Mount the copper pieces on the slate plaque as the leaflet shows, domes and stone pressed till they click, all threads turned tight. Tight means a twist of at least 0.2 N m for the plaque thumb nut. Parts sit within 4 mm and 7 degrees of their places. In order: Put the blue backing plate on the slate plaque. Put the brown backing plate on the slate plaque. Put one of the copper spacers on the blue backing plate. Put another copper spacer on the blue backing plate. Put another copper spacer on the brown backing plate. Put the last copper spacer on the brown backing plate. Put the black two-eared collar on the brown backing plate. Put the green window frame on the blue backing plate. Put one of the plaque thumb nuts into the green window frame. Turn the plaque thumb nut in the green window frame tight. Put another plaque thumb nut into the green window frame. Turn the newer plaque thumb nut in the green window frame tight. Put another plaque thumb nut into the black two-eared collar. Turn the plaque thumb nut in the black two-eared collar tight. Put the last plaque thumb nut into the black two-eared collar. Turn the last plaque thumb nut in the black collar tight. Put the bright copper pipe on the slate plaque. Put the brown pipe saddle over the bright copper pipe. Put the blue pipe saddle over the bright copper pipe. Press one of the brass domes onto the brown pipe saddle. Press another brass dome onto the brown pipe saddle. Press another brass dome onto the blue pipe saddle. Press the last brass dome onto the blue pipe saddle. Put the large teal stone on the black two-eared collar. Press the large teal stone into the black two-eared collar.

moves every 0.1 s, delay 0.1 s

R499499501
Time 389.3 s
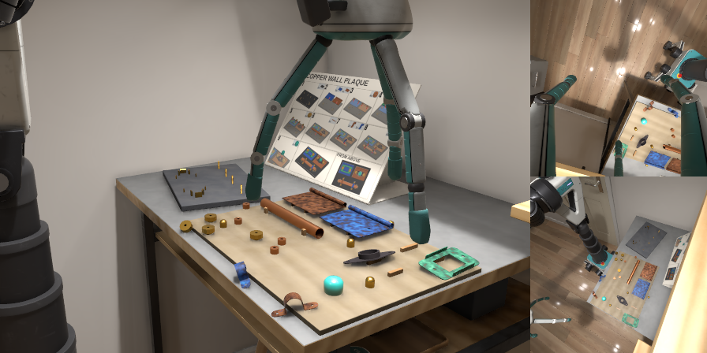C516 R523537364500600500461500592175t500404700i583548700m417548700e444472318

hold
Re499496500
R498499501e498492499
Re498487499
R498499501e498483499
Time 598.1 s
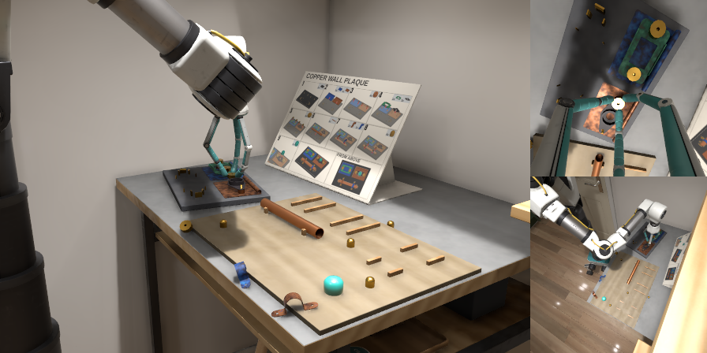C516 R480587552500600500596500526023t500482698i516507699m484510699e484521461

hold
R498498499t500499500i502501500m499500500
Rt500498500i502503500m499500500
Rt500497501i502503501m499500500
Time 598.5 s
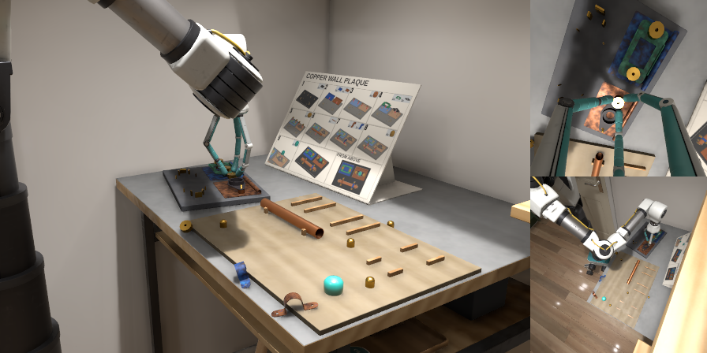C516 R480586552500600500596500526026t500482698i517507699m483511699e484521461

Rm499500500
R499499500t500498501
R499498500500490500500i500501500
R499497500500472500500
R499497500500455500500e515483501
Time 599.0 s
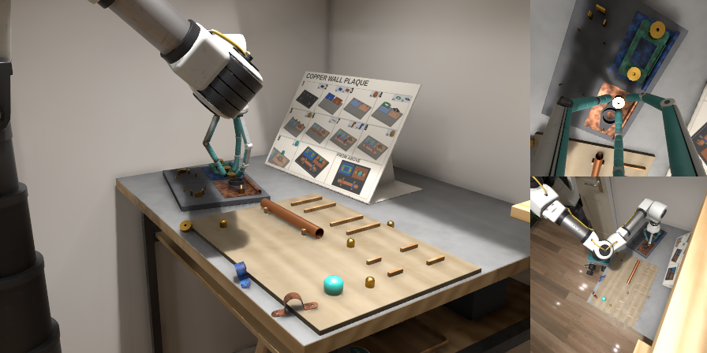C516 R480586552500600500595500532030t500479699i519511700m482511699e485520461

R498497500500446500500
R498499500500443500500
R498502500500442500500
R499504500500452500500
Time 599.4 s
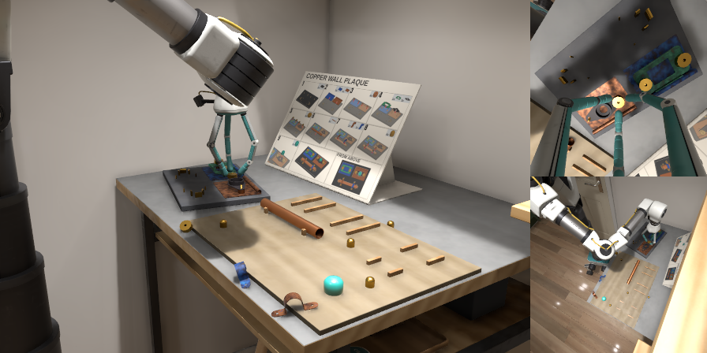C516 R480586552500600500558500581030t500478699i519511699m482511699e490514461

R499504500500470500500
R499504500
hold
R499500500
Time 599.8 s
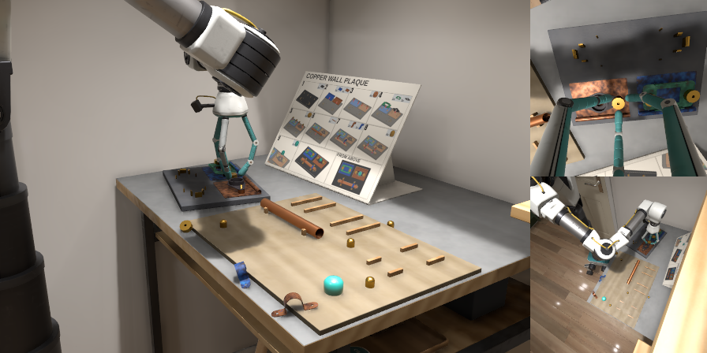C516 R480588552500600500528500596030t500478699i519511699m482511699e491512461

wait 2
Rt500505500i495497500m504498500
Rt500510500i491495500m509495500
Rt500506499i492496498m507496498
Rt500513495i484491493m516490493
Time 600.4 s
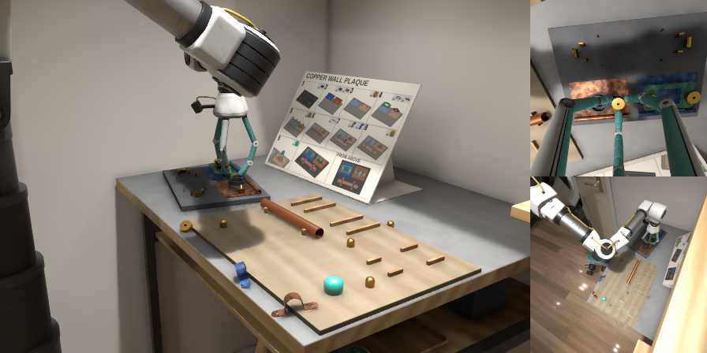C516 R480588552500600500527500596021t500483700i514508700m485509700e491512461

Rt500521491i474484487m526484487
Rt500523491i472483486m528484487
hold
hold
R498498501500503500500i472484486
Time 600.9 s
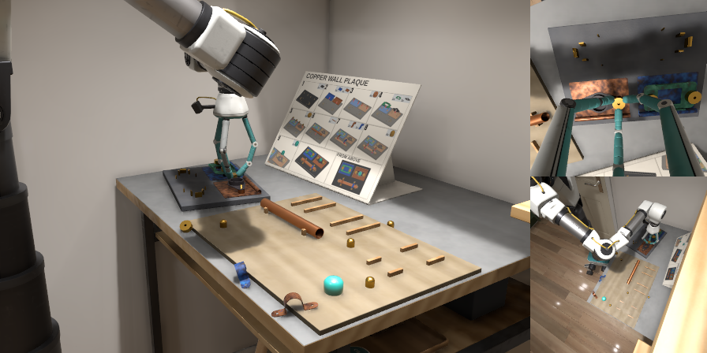C516 R480588552500600500527500596018t500484698i514508699m487507698e491512461

R498498500500509500500
R498498501500514500500
R498498501500516500500
R498498501500517500500e499502500
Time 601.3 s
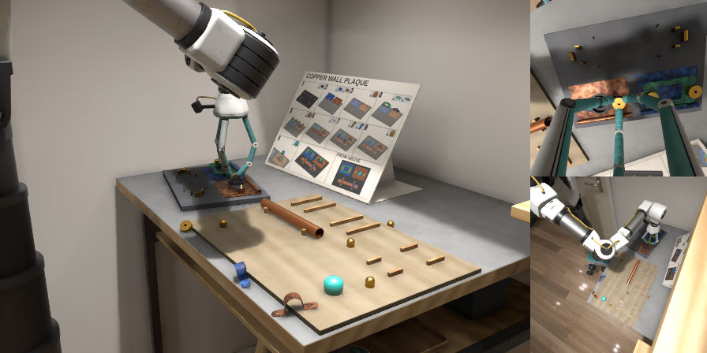C516 R480588552500600500539500592018t500484698i514506699m488509698e490513461

R498498501500518499500
R499498500500518499500t500521492i471488487m525482488
R499498500500518500500
R499498500500517500500i470490487m524480487
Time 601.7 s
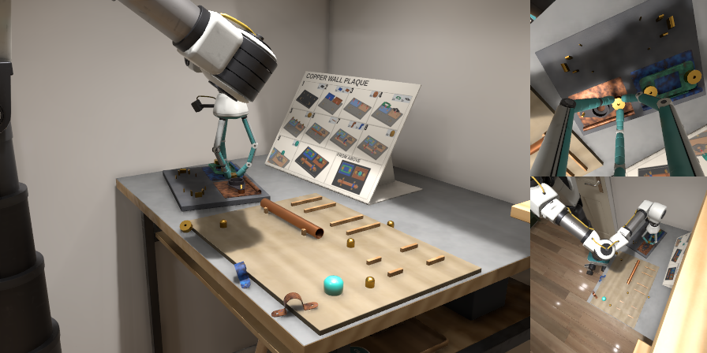C516 R480588552500600500557500582018t500485698i515504698m489511698e489515461

R499498500500517500500t500513495i477496492m515483492
R499498500500517500500t500515495i474496491m516480491
R499498500500518500500t500518493i471496489m519477489
R499498500500518499500t500521492i468495487m522475487
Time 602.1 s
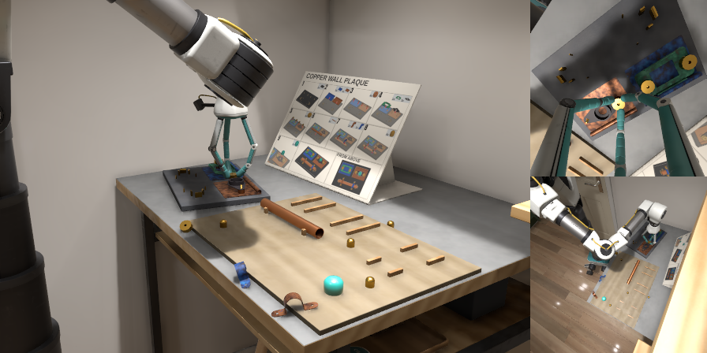C516 R479588552500600500572501569018t500485698i515503698m489512698e488516461

R499498500500518499500i467497487m521474487
R499498500500516499500i467498487m520472487
R500498500500512500500i466500487m519470486
R500498500500509500500i466501487m518468486
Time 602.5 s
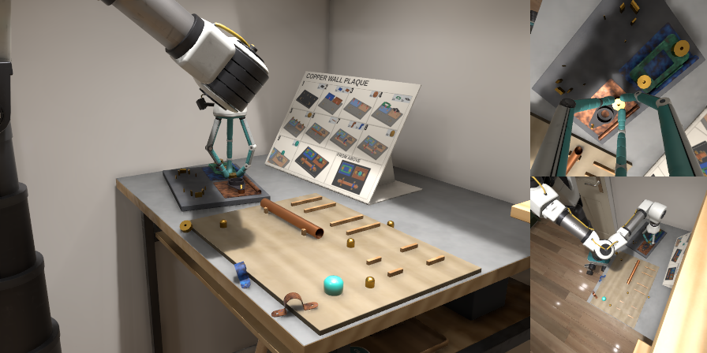C516 R479588552500600499584500555017t500485698i514502698m490513698e486518461

R500498500500507500500i465502487m517468486
R500498500500507500500i465503487m517467486
R500498500500507499500
R499499500500500500500t501520493i465505488m517466486
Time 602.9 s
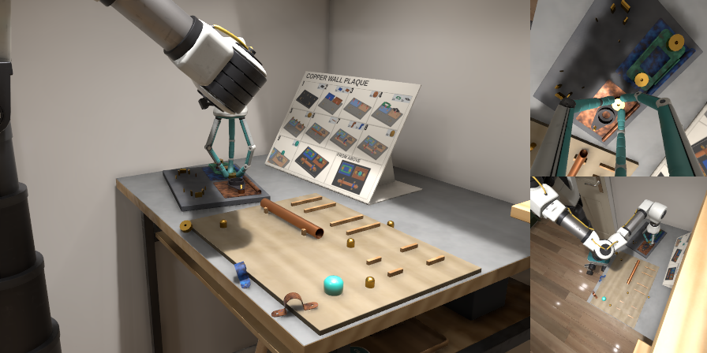C516 R479588552500600499588500548017t500485698i514502698m489512698e485519461

Rt501520493m517465486
hold
hold
hold
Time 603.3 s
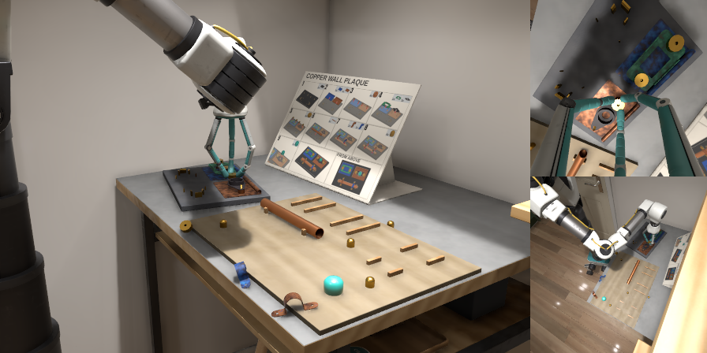C516 R479588552500600499586501550017t500485698i513503698m488511698e485519461

R499498499t501518494i470499489m521472487
Rt500508497i488499496m510489495
R499497499t500499500i500501500m500500501
R499495499t500499500i501501500m499500500
R499490500t500498500i500502500m497500500
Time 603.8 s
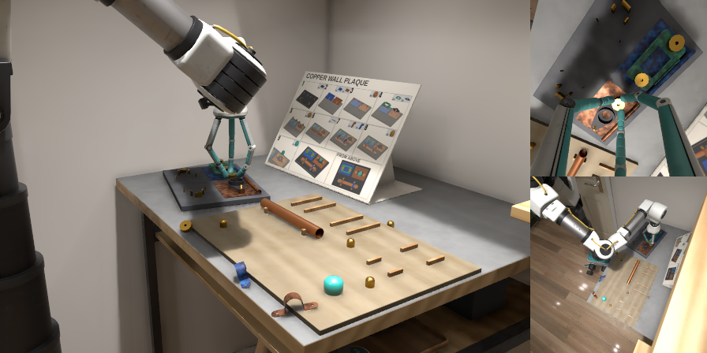C516 R479588552500600499586501550019t500484698i515502698m489513699e486519461

R499487500t500498500i500502500m497500500
R499488500m498500500
Ri503503500m497500500
R498497500t500498501i503505501m497499500
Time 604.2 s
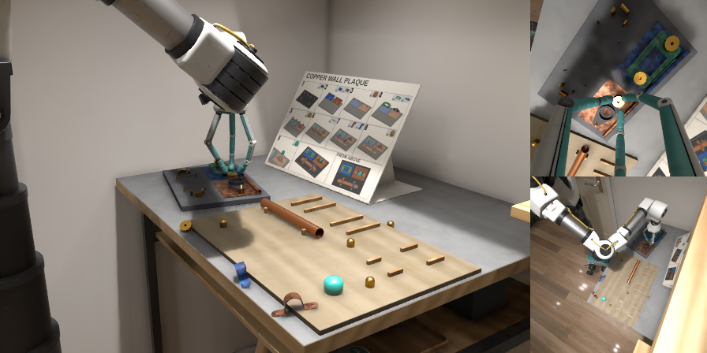C516 R480585552500600499587501550023t500482698i516504698m486513699e486518461

Rt500498501i502505501m497499500
Rt500497501m498499501
Ri501502500
R497497497500499500500
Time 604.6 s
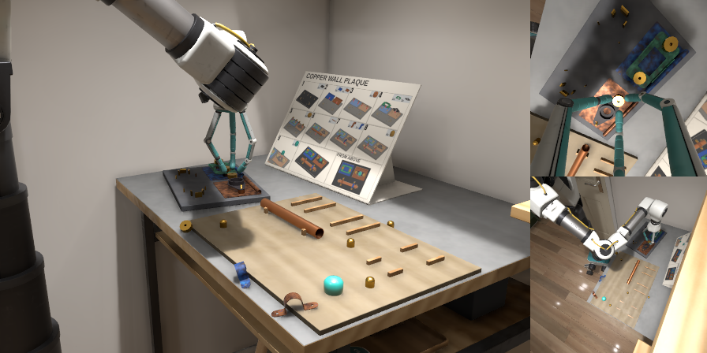C516 R480584552500600499587501550030t500479699i518510699m482512699e486518461

R496492492500497500500
R494490484499489499500t500497500i502502500m497500499
R491491477498475498500
R489494469496461498500m498501500
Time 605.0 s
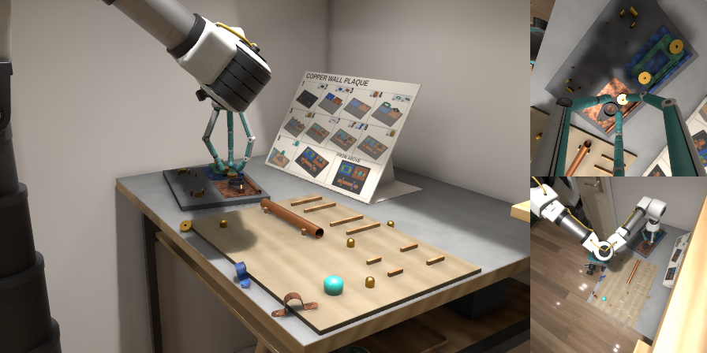C516 R479582549500600499583500556033t500477699i520511699m480511699e487518459

R487495463495449498500
R486497458494442498500e522483476
R484498456493439499500
R484498455491438500500
